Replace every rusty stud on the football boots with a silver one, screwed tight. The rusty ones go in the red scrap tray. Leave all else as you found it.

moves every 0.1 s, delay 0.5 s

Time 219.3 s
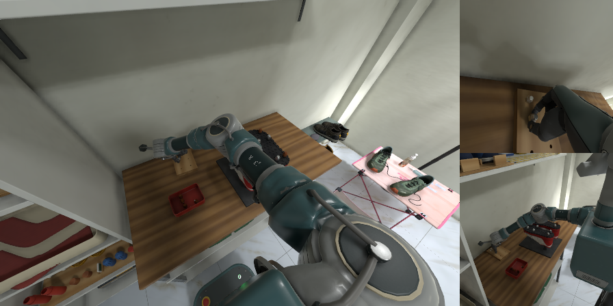C549 R434663379500600500509500600006t515530624i517556626m507545563r490543556l478542551e501575327 E470549

R545467502499497499500
R546467502500497499500
R546468502500497499500
R546468502499497500500
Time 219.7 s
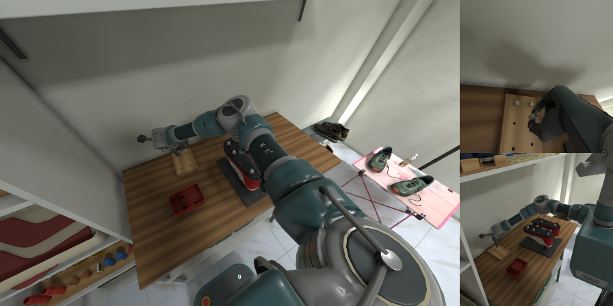C549 R440648378499600501507500600005t515531624i517557626m507545563r490543556l478542551e512563332 E470549

R547469502499497500500
R547470502500497500500
R549474502500497499500
R551479502
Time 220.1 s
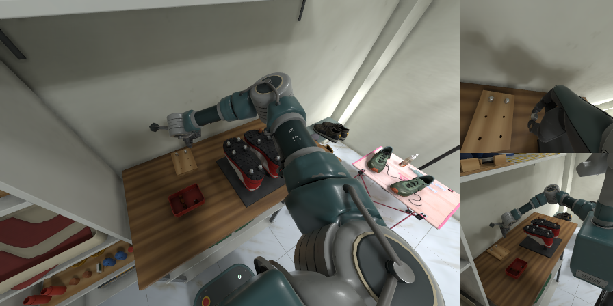C549 R458634379500600500503500600005t515531624i517557626m507545563r490543556l478542551e532551335 E470549

R553486502499498499500
R554492502499497500500t503511498i501489496
R555497502500497500500
R555499502500497500500e545507474
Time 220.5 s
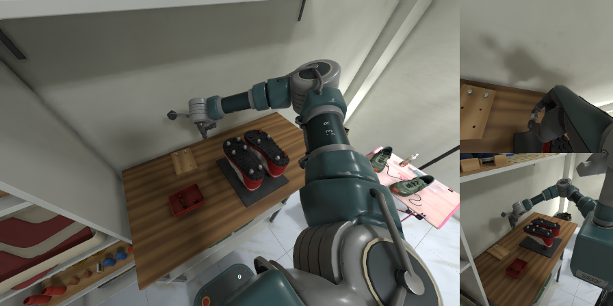C549 R474623380499600500499500600005t515531624i517557626m507545563r490543556l478542551e553545333 E470549

R553500502500497500500
R548500502500497500500
R539501501t500512496i502490496
R528500501500498499500
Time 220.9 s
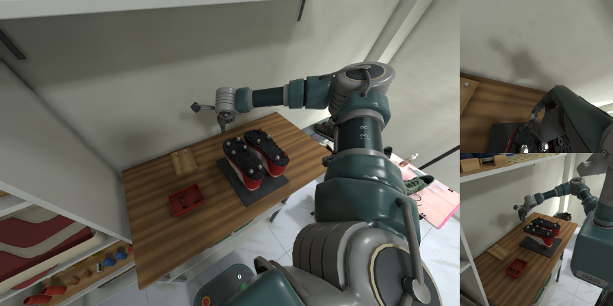C549 R498615382500600500495500600005t516531624i516557626m507545563r490543556l478542551e573544326 E470549

R517499500
R508499499
hold
hold
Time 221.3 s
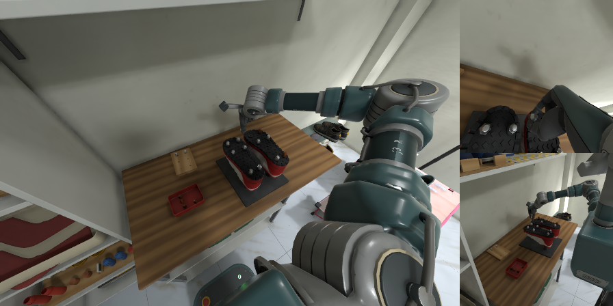C549 R517615383499600500492500600006t517530624i516557626m507545563r490543556l478542551e590548315 E470549

R499509500t500510497
R498518501
R498520501
R499513500
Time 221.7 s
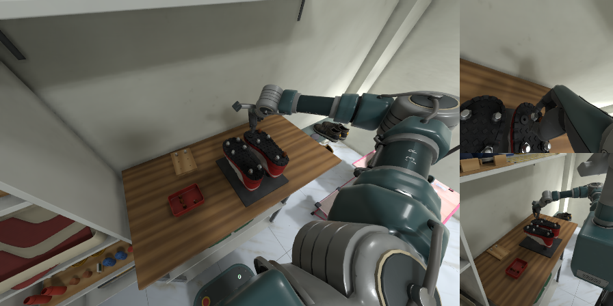C549 R527615384500600500489500599005t516531624i516558626m507545563r490543556l478542551e596550310 E470549

R500508499
R500505498
R499503499
R499502499500501501500
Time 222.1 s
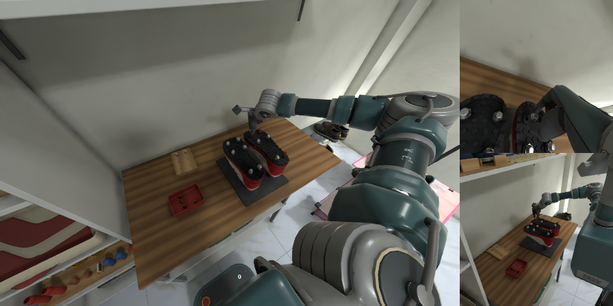C549 R527620384500600500489500599005t516531624i516557625m507545563r490543556l478542551e595551311 E470549

R500502499500511501500
R500501499500524500500
R499501498500540499500
R499501498500551499500
